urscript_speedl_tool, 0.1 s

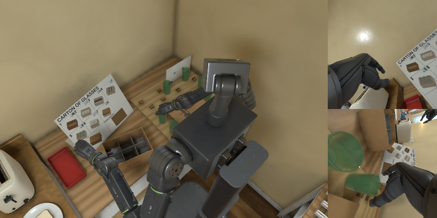R -2 1196 859, -28 80 53, -88 0 -47, 50, tips 13 -3 105, 13 82 106, 5 37 62, -9 34 56, -18 33 50. L -379 1015 529, -57 71 42, 57 71 -41, 9, tips 13 -24 104, 13 -55 105, 6 -37 62, -9 -34 56, -18 -33 50. Base. Camera 2173, 0 81 59, 100 0 0

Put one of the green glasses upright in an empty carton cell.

speedl(in_tool([0.025, -0.002, 0.039, 0.00, 0.00, 0.00]), a=5) # right
rq_move(99) # right
set_thumb([0.000, 0.000, 0.000]) # right
set_index([0.000, 0.000, 0.000]) # right
set_middle([0.000, 0.000, 0.000]) # right
set_ring([0.000, 0.000, 0.000]) # right
set_little([0.000, 0.000, 0.000]) # right
speedl(in_tool([0.000, 0.000, 0.000, 0.00, 0.00, 0.00]), a=5) # left
rq_move(227) # left
set_thumb([0.000, 0.000, 0.000]) # left
set_index([0.000, 0.000, 0.000]) # left
set_middle([0.000, 0.000, 0.000]) # left
set_ring([0.000, 0.000, 0.000]) # left
set_little([0.000, 0.000, 0.000]) # left
set_base([0.000, 0.000, 0.00])
